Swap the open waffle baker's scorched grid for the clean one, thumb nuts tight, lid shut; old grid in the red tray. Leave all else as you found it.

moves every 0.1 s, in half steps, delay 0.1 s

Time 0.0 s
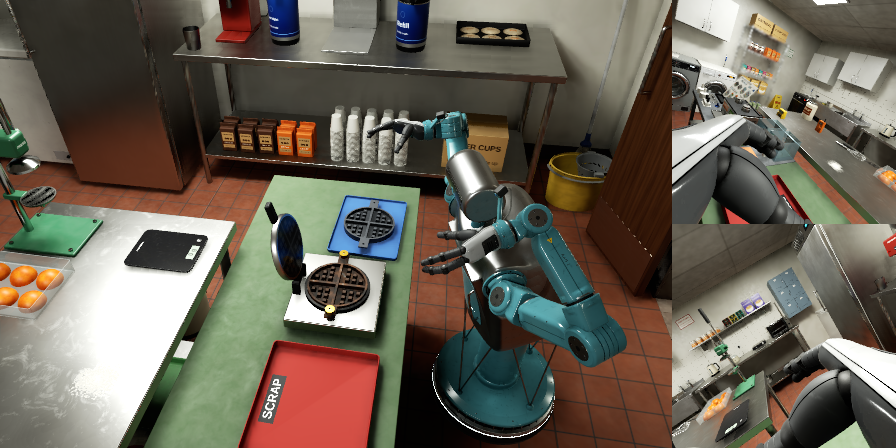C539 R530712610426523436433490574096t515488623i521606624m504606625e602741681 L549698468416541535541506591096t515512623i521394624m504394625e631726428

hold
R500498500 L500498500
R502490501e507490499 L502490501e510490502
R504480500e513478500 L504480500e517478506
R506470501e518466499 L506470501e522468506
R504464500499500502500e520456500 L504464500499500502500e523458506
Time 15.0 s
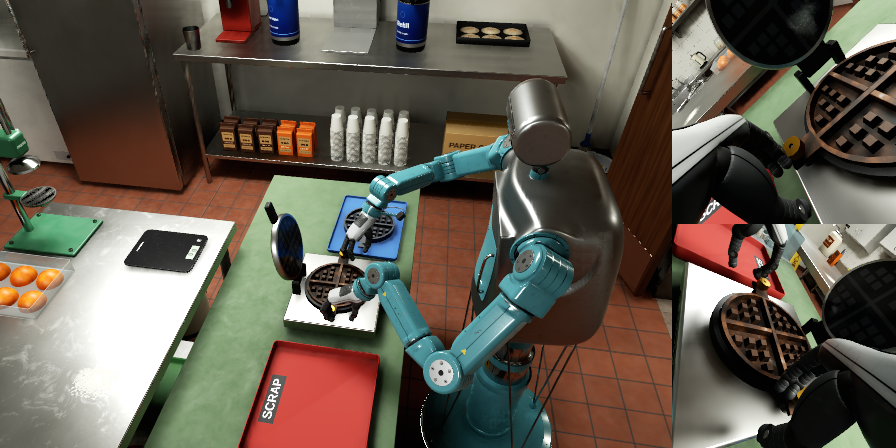C539 R510782559500600499418500442039t515520624i521574626m506574624e588739617 L498783494499600500599501485037t515480624i519429624m504426625e556753428

R460504548m499502501e487484505 L503502556i501498501
R458506529m499504502 L490504555i501497501
R459506512 L477506540m502492502
R466506489i499508501m499501501 L466508515i501498501m501489503
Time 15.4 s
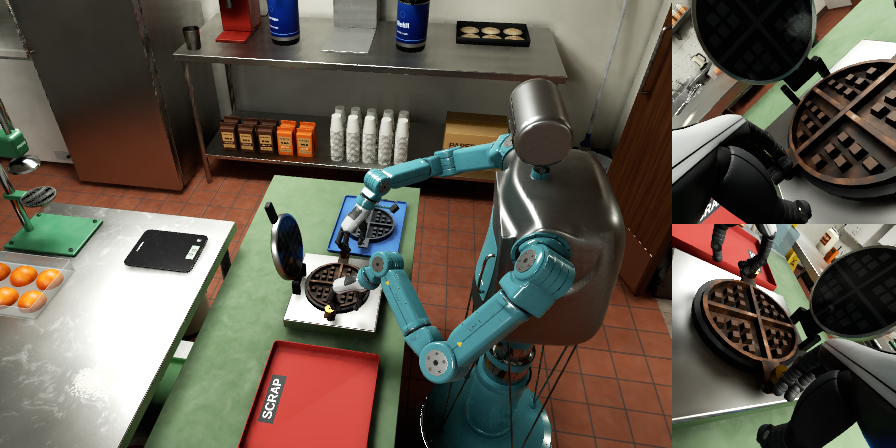C539 R504782568500600499418500443036t515520624i521568625m505573624e584737617 L499782505499600501599501484035t515480624i521428625m504434623e554753437

R482504467i500509501 L466506489m501489503
R499502453i500510501 L470502469m500491502
R520500447i501509500 L480500453
R535502443i503505500 L493502444
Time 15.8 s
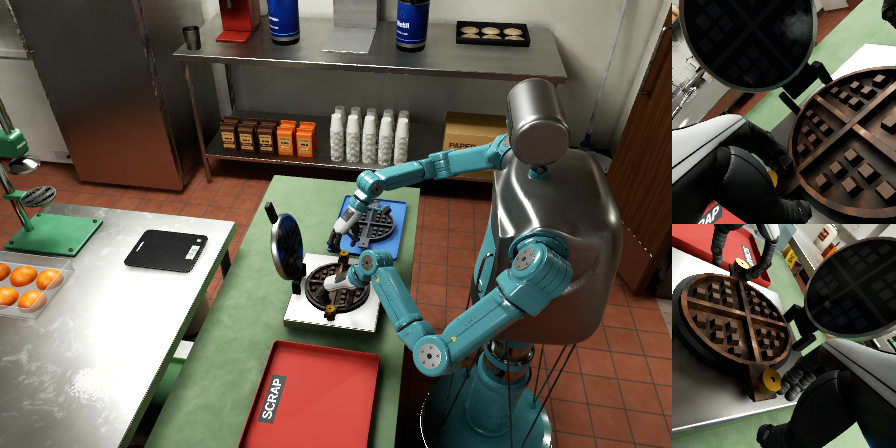C539 R500783563500600500417500444042t515520624i519579626m504574625e581738613 L492783502500600500599500483042t515480624i521426625m506420626e552751434

R540500466i502497500 L507500451m499503500
R544502485i501496500 L519500463i498506499m499505499
R535502510i500495500m501493499 L531500486i498508499m500505499
R523502526i500496500m501492499 L535500505i499509499
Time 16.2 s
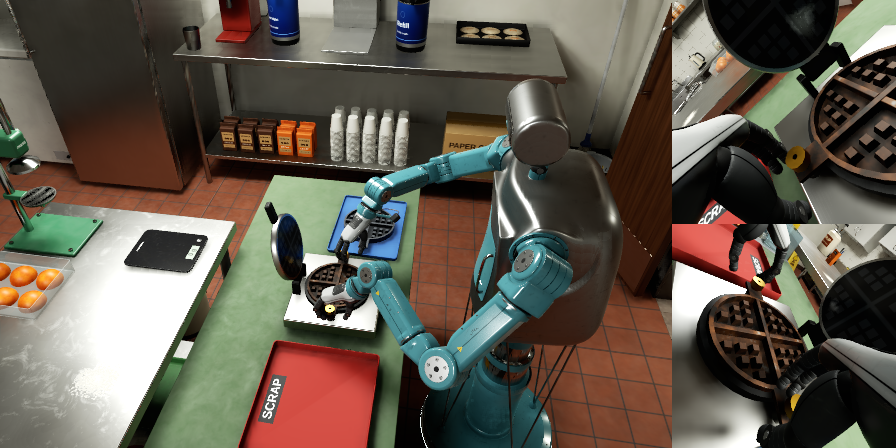C539 R508782556500600499418500443044t515520624i521577625m504579626e585740615 L494783493500600501599501484043t515481624i521421626m504423626e556752427

R506502540m500492499 L531500528i500507499
R488502550m499493498 L524500544i501504500m500501500
R469502552m499495499 L513502554e487502538
R456506552m497499500 L497504554i501497501e483496541
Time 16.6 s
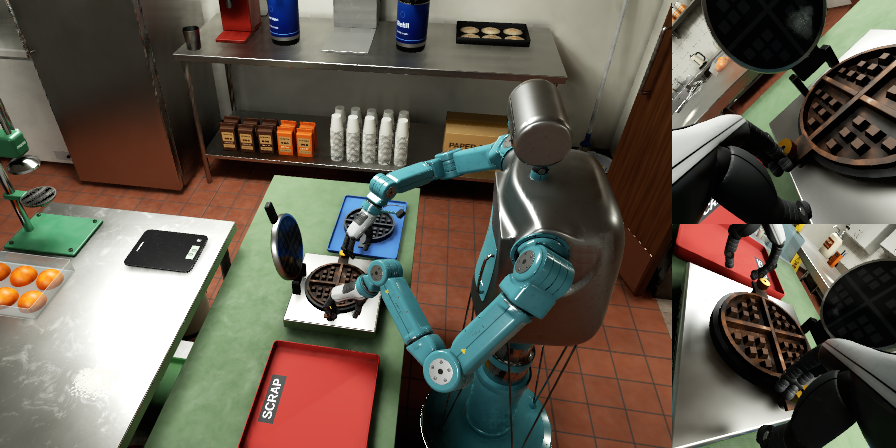C539 R509782562500600499418499442036t515520624i521574625m506568623e587738618 L500782497499600500599501485037t515481624i520430625m503427625e556753431

R456508524m498503501 L487504551i501497500m501496501
R460506506i499507501m499504501 L472508531i500497500m501490503
R472504480i499509501m500504501 L467508505m501489503
R486504463i500510501m500503501 L466504482m501490502
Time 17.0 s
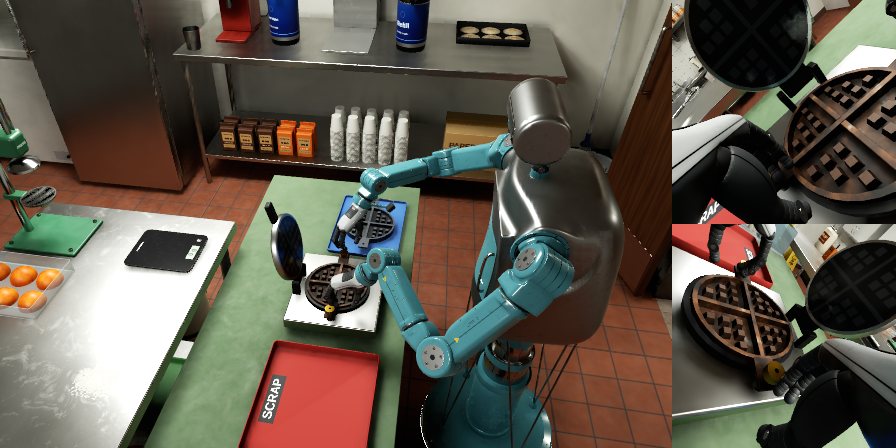C539 R501782567500600499418500443035t515520624i520569625m504572625e583737615 L496782506499600500599501483037t515480624i521427625m504429625e553752438

R507502452i501509501 L473500463m500493501
R525500445i501508501m500501500 L480500447m499495501
R538502451i503500500 L496500446m499501500
R542502471i502496500 L511500452m499504500
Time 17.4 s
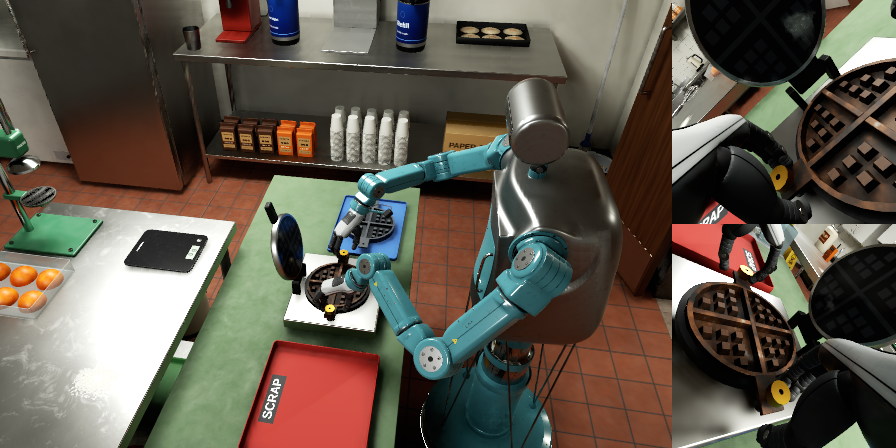C539 R502782559500600500417500444044t515520624i520580626m503578626e582739613 L491782499500600501599501483045t515480624i522422626m505420626e553751431

R543502493i501495500m501494499 L525502470m499505499
R534502513i500495500m501492499 L532502488i500509499
R516502532m501491498 L532500512i500509499m500503499
R499502546m500492498 L531500532i500508500
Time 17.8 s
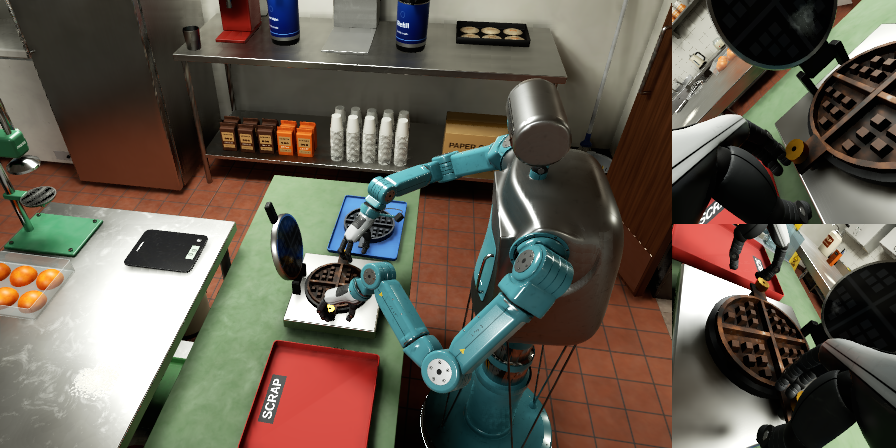C539 R510782557500600499418500443041t515520624i521575626m505577626e586739616 L496783493500600501599501484041t515481624i521424625m504425625e556752427

R480502553 L523500550i501505500
R465502557m498494499 L509502557i501500500
R452506551m497499500 L492502556i501497500
R455510521m498503501 L480506548i500496500m501493502
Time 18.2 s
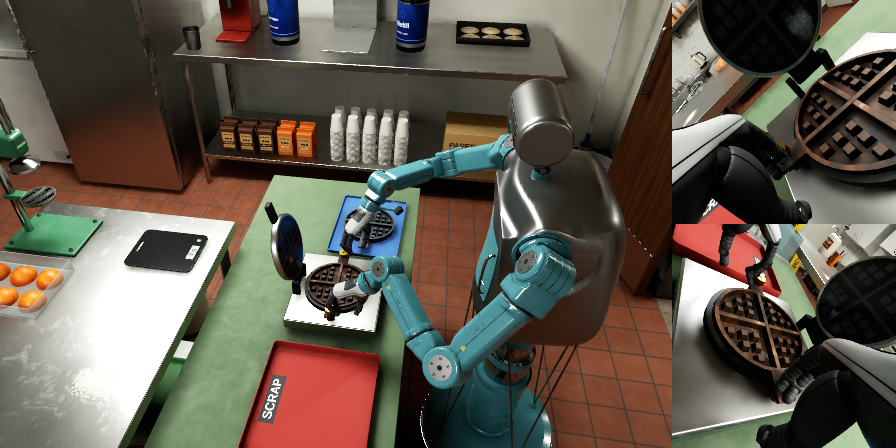C539 R507781565500600499418499442034t515520624i522569625m505569624e586737618 L500781501499600501599501485033t515481624i521430625m503434623e555754435

R462508496i499508501m499504501 L469508519m501490503e481488518
R477504474i499509501m499504501 L467506496m501490503
R495502458i500510501m500503501 L468502474m500492502
R509500451i501509500 L474500461
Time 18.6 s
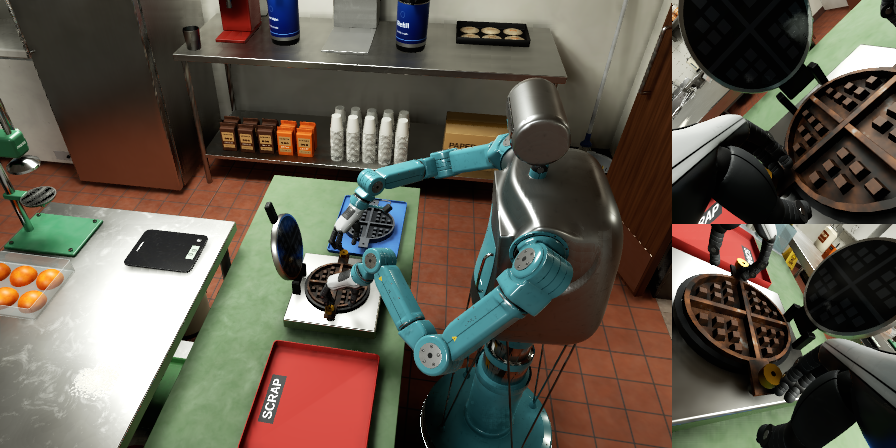C539 R500782566500600500417500444037t515520624i519570625m504573625e582737614 L494782505500600501599500483039t515480624i521427625m506426625e552752437

R514500456i503508500m500501500 L485502465m499497501
Ri503500500 Lm499502500
Ri501497500 Li500501500m499504499
Ri500495500 Lm499505499
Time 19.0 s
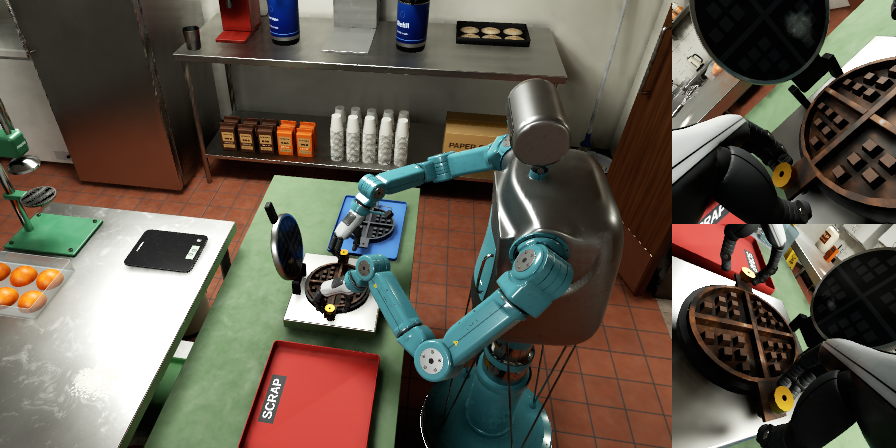C539 R501782559500600500417500444043t515520624i521580625m504576625e581738612 L492782500500600501599500483043t515481624i522424625m504421627e552751434

R504502495i500495500 L501500494i499503500m500506498
R518500484i500495500m501497500 L504500478i499503500m500506499
R533500476i500495500 L507500461i499504500m500506499
R541502482i500496500m501495499e517502515 L517500459
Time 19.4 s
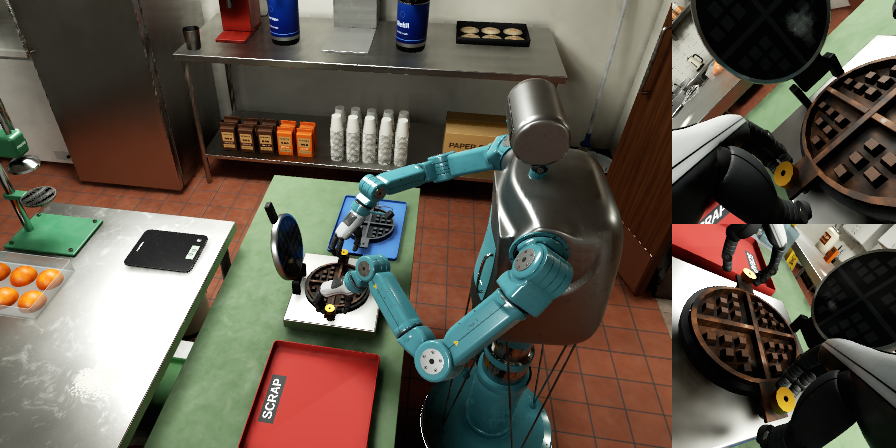C539 R503782558500600499417499444042t515520624i521575625m504579626e582739613 L491782498500600501599501483043t515481624i522420626m504426625e553751431

R540504499i500499500m501491498 L526500472i499510499m501500500
R526502521i500501500m500491498 L532500497i500510499m500498500
R512500536m500493498 L531500519i500508499
R495500544 L527502537
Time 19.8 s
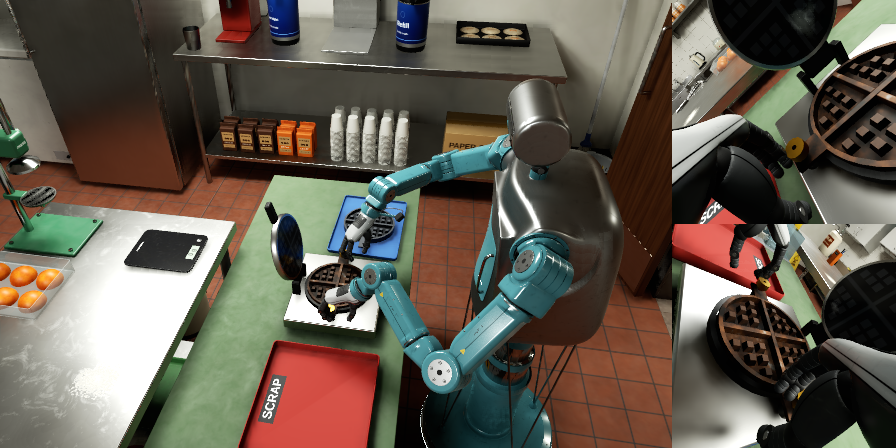C539 R510782557500600499418500443039t515520624i521573625m505574625e586738617 L496782493499600500599501484038t515481624i520428625m504427625e556752427

R479502554 L520502551i501501500
R467508544 L506502553i502498500
R461508528m498504502 L495502555i501496500
R460508515i499506501m498504502 L484506550i500495501m502494502
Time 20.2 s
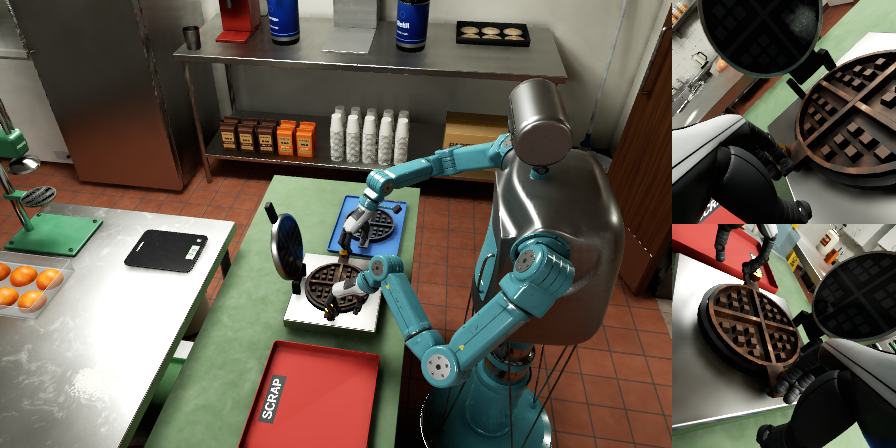C539 R506781566500600499418499443034t515520624i522567624m505569624e586736618 L500781500499600500599501485033t515481624i521431625m502434623e555754435

R464508497i499510501m499504501 L469508525m502490503
R478504470i500509501 L466508493m502490503e484486497
R495498458m501502500 L470500473m502494502
R515500454i501502500 L479500460
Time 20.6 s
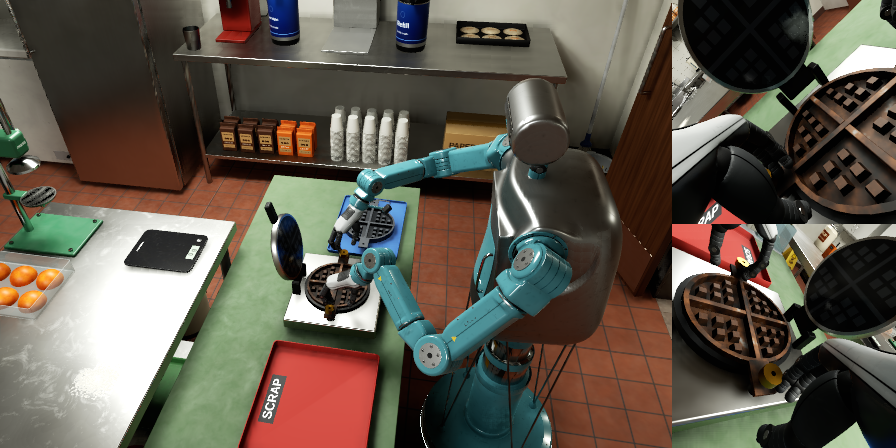C539 R500782564500600499417500444041t515520624i520578626m503574625e581737614 L494782505500600501599501483041t515480624i521426626m506422626e552751436

R528502458 L489500453
R537502468i501496500 L504500453m499504499
R540502481i500496500m500495499 L515502458m499504499
R536502503m500493499 L528502478i500507499m499504499
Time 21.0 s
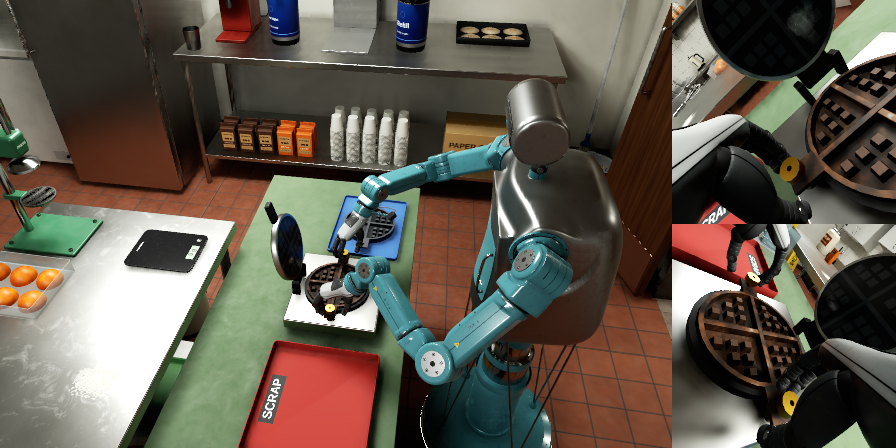C539 R505782556500600499418500443043t515520624i521577626m504579626e583739614 L492782495500600501599501483044t515481624i521421626m505423626e554751428

R526502521i500498500m500493499 L532500497i501506499m499503499
R510500535 L531500519i501505499
R495502544i500499500 L526500534
R477504549 L515502549i501499500
